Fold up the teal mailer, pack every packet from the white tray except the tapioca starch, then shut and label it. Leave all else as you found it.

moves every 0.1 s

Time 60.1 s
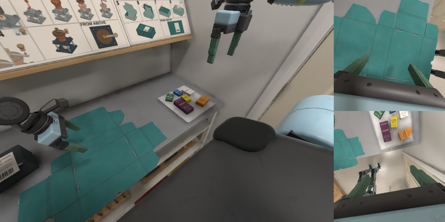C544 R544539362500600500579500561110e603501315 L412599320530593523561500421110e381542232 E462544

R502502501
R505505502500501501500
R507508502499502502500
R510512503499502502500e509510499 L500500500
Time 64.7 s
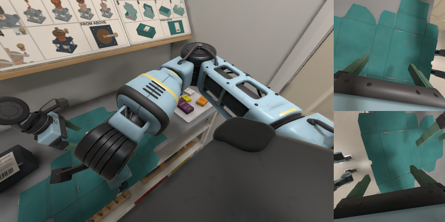C544 R454595291466592521444462574110e518534340 L413599320530593523561500420110e381542233 E462544

E560500
E594499
E620499
E633499
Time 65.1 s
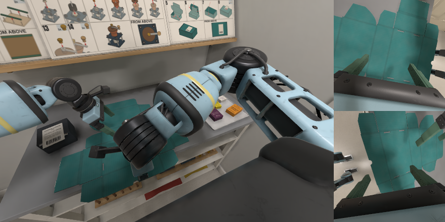C544 R475595301475592531471462588110e551535327 L445599342536593512531500405110e386542270 E481544

E629499
E611499
E579499
hold
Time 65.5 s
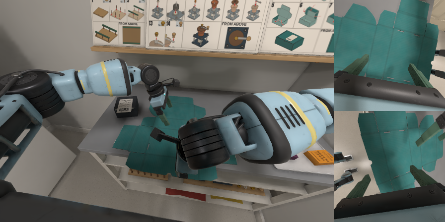C544 R510595303493592539517462591110e589535289 L504599353537593493482500402110e417542318 E510544

hold
hold
hold
hold
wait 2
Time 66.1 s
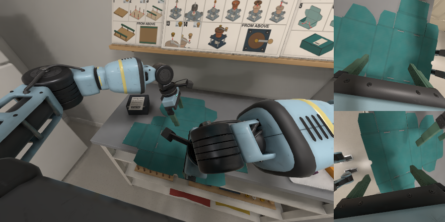C543 R514596302496592540523462590110e592535282 L512599352537593491475500403110e423542323 E514544

R499514499500500500496 L500515500500500500493
R498530499500500500492 L500530499500500501484
R498540499 L500539498e504517500
R498541498500500501497 L500539499500500500492e504517499
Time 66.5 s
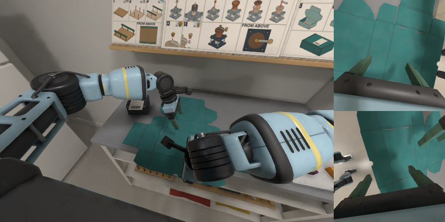C543 R514606301496592539523463590102e591542284 L512609352536593491475500403094e424547323 E514544

R499541497 L500540499e504519499
R499538498 L499537499
R499532499 L499526499
R500524500 L500514500
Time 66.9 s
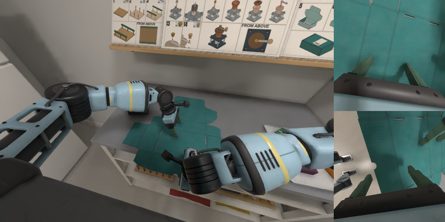C543 R513622300495592539523463590099e590553284 L512624351536593490475500403086e425555323 E514544

R500515499 L500510500
L500510499
L500511499
hold
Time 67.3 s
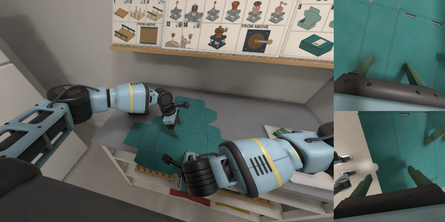C543 R513626300495592539523463590099e590555284 L512625352537593491475501403085e426556323 E514544

hold
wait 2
R501499503
hold
hold
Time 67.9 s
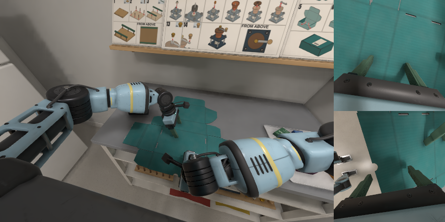C543 R513626301495592539523463590099e590555284 L512625352537593491475501403085e426556323 E514544

R501500502
hold
R501500503
R503500511 L500511499
R505499518e502494499 L500512499
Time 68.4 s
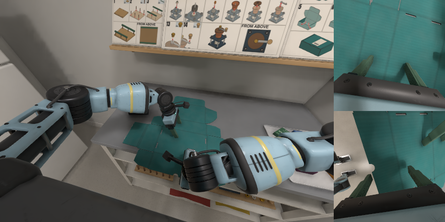C543 R514626304495592539523463590099e590555284 L512625352537593491475501403085e426556323 E514544

R504491515e502488500
R503482510
R503477512
R503477514 L500512498499501501500
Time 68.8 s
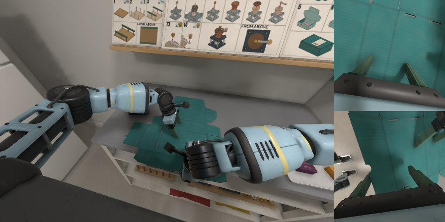C543 R515619307495592538523464590101e592550284 L512625353537593491476501403085e426556323 E514544

R504479518
R505482521
R507483526
R507485527501501500479
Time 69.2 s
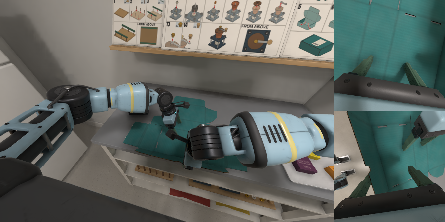C543 R517611314495592538523464590100e594544283 L512625353537593491476501403085e426556323 E514544

R507490524
R506497520500501500460
R505504518498501500460
R505509518497500500460e498501501
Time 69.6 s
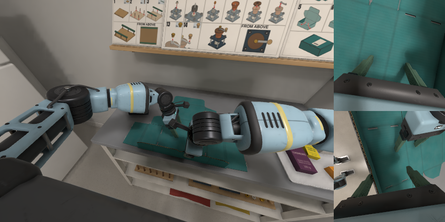C543 R519610321495593536524466591085e594543283 L512625353537593491476501403085e426556323 E514544

R505514518497500500460
R505517516497501499460
R504518512499501499467
R503517510
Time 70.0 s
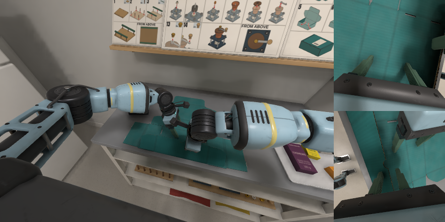C543 R520617326495595532524470592031e593546284 L512625353537593491476501403085e426556323 E514544

R502512507
R502508506
hold
hold
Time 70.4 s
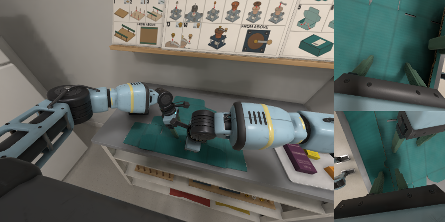C543 R520618327495595532524470592031e593547284 L512625353537593491476501403085e426556323 E514544

hold
hold
hold
hold
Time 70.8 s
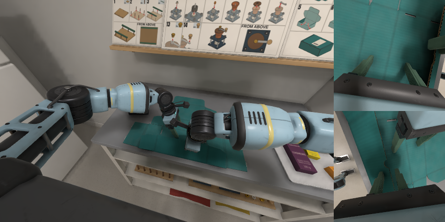C543 R520618327495594533524469592031e592547284 L512625353537593491476501403085e426556323 E514544

hold
hold
hold
R504488501500500500497
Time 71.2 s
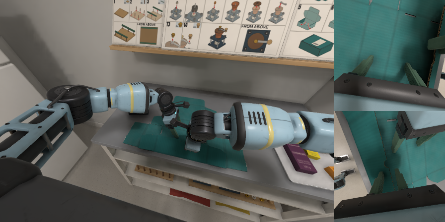C543 R520617327495595532524470592029e593547284 L512625353537593491476501403085e426556323 E514544

R507472496500500500493
R513466486499500499500
R519472473496500499491e521478487
R526484463493500498500e525483483
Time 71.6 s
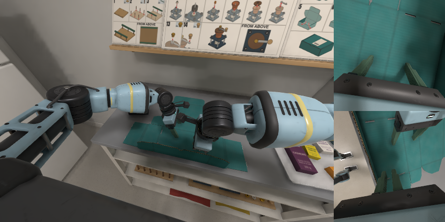C543 R526604318496596529524473593015e599539280 L512625353537593491476501403085e426556323 E514544

R531496456490501498494e529492479
R532501453489501498500e529496477
R532503452490501497493
R530508455490500497500
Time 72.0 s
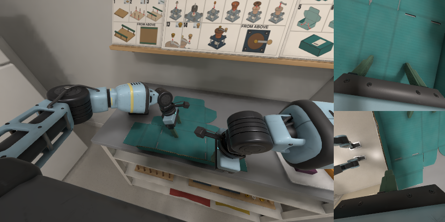C543 R539604298500599516524485596000e611537270 L512626353537593491476501403085e426556323 E514544

R527516460491500497500
R517528476494501498500
R507539491
R502542502e499522503
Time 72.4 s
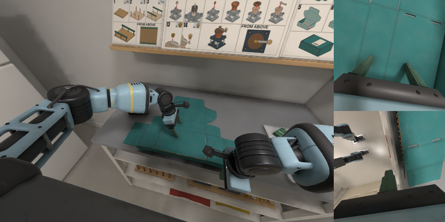C543 R545617289502600509525491596000e616543265 L512626353537593491476501403085e426556323 E514544

R503538509e497518504
R506524520
R508509527500499500525
R507501526
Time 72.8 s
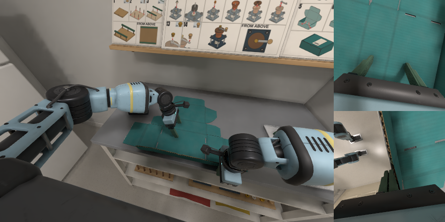C543 R548625297502600509524491597009e615548266 L512625353537593491476501403085e425556323 E514544

R505500519500500500540
R501500512500501500532
R498500508500500500540
R494501506500500500527
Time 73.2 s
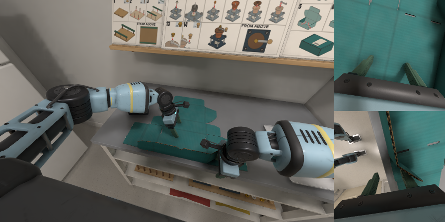C543 R548625301502600509524491597066e614548268 L512625353537593491476501403085e425556323 E514544

R489501507500500501537
R482501507
R477500508500500500492
R474497511e477498519
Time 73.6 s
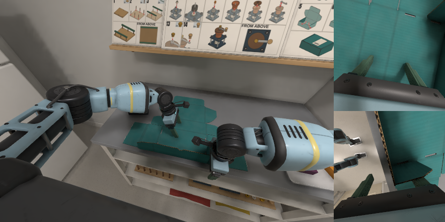C543 R540625304502600509525491596084e609549272 L512625353537593491476501403085e425556323 E514544

R475495514500500500462e477496518
R476493515
R478494512499500500467
R482496508
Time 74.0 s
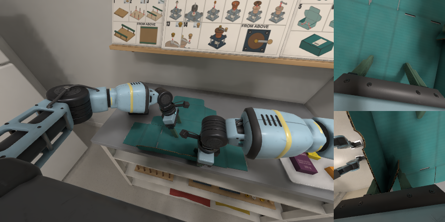C543 R530622310502600508525492596033e599548280 L512625353537593491476501403085e426556323 E514544

R486498504500500501490
R492499500500500501478
R496500497
hold
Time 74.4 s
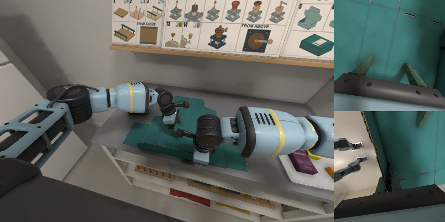C543 R527622310502600509525491596011e596548281 L512625353537593491476501403086e426556323 E514544

hold
hold
R500501499499499500495 L498494497499501501479
L496476498499501501460e494484501
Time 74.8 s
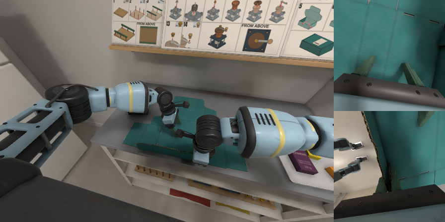C543 R526621309502600509525491597011e596548281 L511623351536593490475500403070e425555322 E514544

L496458500500500500463e491475501
R500501499500500500500 L493454498500500501461e489474500
L486461490501500502500e484476499
L478473481502500505484
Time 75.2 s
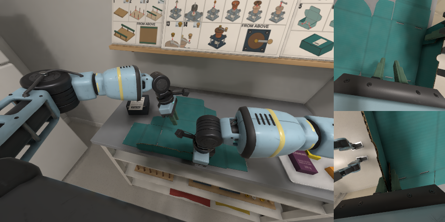C543 R526622309502600509525491597011e596548281 L506605349534594492475501403019e419545323 E514544

L468485470503500507500
L462496462504500509494
R500502499 L459500459504499510500e467483489
R500503499 L459501459504499510496
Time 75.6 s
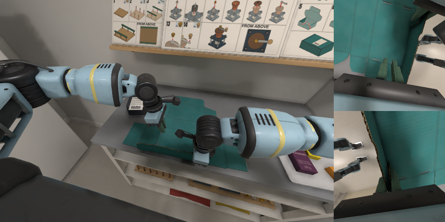C543 R527622309502600509525491597011e596548281 L490603333522598499476504403007e406537319 E514544

L459500459505500511500
L459501459504500511493
L459502459504499511500e479491489
L461507461504499510500e482494490
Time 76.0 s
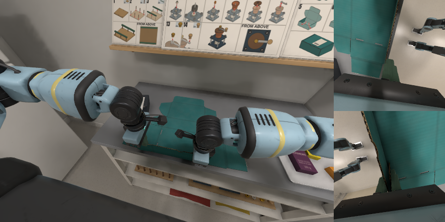C543 R527622309502600509525491596011e596548281 L472603316507600507476508403000e395533314 E514544

L473521473503500507500e491505496
L486536486501500504500
L495545496
L500542503
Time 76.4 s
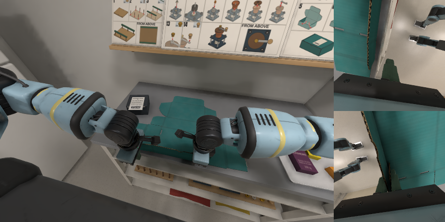C543 R526622309502600509525491597011e596548281 L467619310502600508476508403000e393538314 E514544

L503529515
L506514527500500500522
L506505528e506498503
L504502521500500500540e504497502
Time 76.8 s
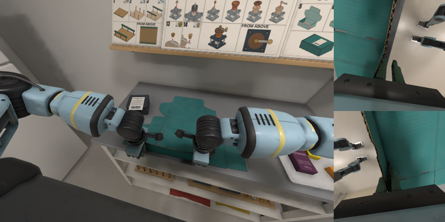C543 R527622309502600509525491596011e596548281 L469625320501600508476508403021e396543316 E514544

L503500513500500500532e504498502
L505500506500500500540
L509500502500500500527
L513499500500500500537
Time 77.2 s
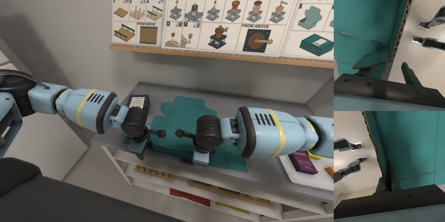C543 R527622309502600509526491596011e596548281 L472624323501600508476508403077e399542317 E514544

L518500497
L524500496500500500492
L528497498
L530494500500500500460
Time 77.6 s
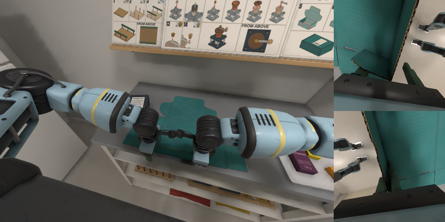C543 R527622309502600509525491596011e596548281 L482623322501600508476508403071e408543320 E514544

L529493501500500500474e528496507
L526494500500501500464e525495506
L519495498
L512498496500500499469
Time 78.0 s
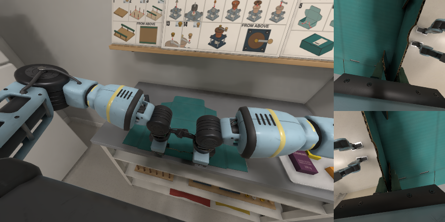C543 R527621309502600509525491596011e596548281 L492621321501600508476508403022e418541322 E514544

L506498496
L502499496
R499503499
hold
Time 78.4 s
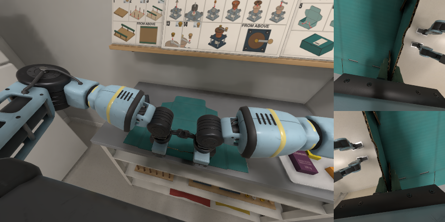C543 R527621309502600508525492596011e597548281 L492621319502600509476509403010e419542323 E514544

L501499499499500500496
hold
hold
R499503500500499500516 L502499499499501500516
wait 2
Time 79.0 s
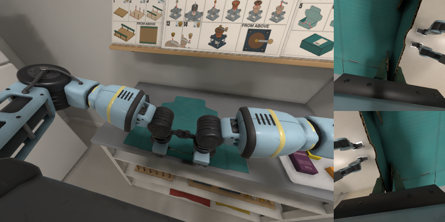C543 R527622309501600508525492597027e596548281 L493621319502600508476509403025e419542323 E514544

L499500500
R501499502501500500518 L500500503500500500519
R502498506 L501499507
R504497510500501500522 L502498510500500500524
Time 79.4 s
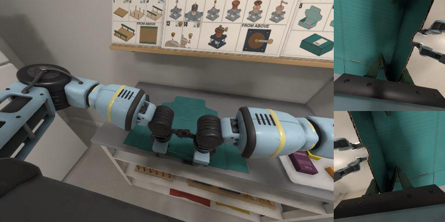C543 R527622310501600509525491597045e597548281 L493620321502600508476509403045e419541323 E514544

R504497511 L503498512
R504496511500500500522 L503498512500501500524
R504496511 L502498512
R504489509500500500508 L501489509500500500506
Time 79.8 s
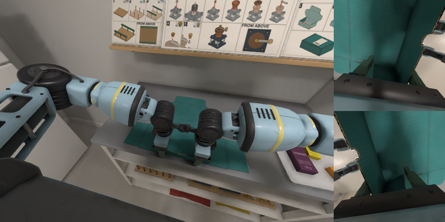C543 R529620315501600509525491596081e597547281 L494619326502600508475509404083e420541323 E514544

R503476505e501483499 L501473505500500500500e497483498
R503466503500501500500 L499462503500499500500e495477497
R505462503500502500500 L497462505500496500500e494480497
R509470505499509500500 L494474510499489500500e492486497
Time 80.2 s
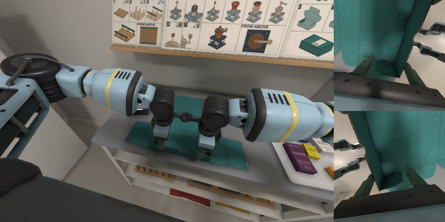C543 R531608317502600509526491596085e598540280 L494606328502600509477509403084e418534322 E514544

R513482509498520501500 L493485516498479500500
R516492513498527502500 L492493520497473500503
R518499514498528502500 L491499521497472500500
R519498515498529502503 L491498522498471499500
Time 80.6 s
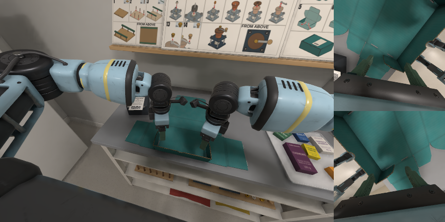C543 R537603322502600505558495581085e600538278 L490602336500600505513505401087e416533321 E514544

R519498514498529502500 L490498522498471499500
R518499515498529502500e503499498 L491500522497472500500e499499500
R518500516498529502500e502498499 L493501522497472500500
R518503518498529502504 L495503524498472499504
